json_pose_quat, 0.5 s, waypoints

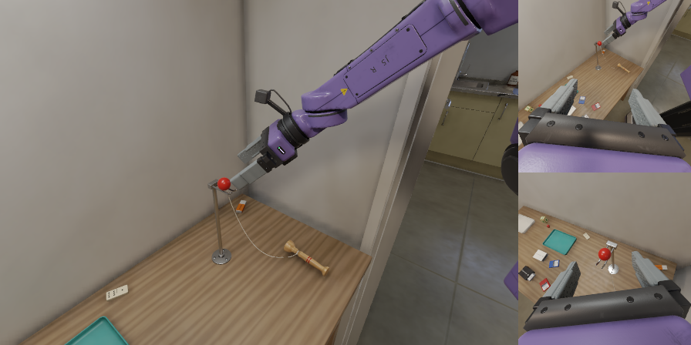R 563 -345 1066, 75 0 -66, 3 -100 3, 94. L 515 128 1245, 10 -84 -53, -99 -2 -16, 94. Camera 479 134 1344, 9 -85 -51, -100 -10 0
{"right": {"position": [0.563, -0.345, 1.066], "rotation": [0.007, 0.910, 0.019, 0.414], "gripper": 0.094}, "left": {"position": [0.515, 0.128, 1.245], "rotation": [0.284, 0.596, -0.641, 0.391], "gripper": 0.094}}

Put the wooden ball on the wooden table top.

{"right": {"position": [0.573, -0.342, 1.054], "rotation": [0.010, 0.908, -0.020, 0.418]}, "left": {"position": [0.515, 0.128, 1.244]}}
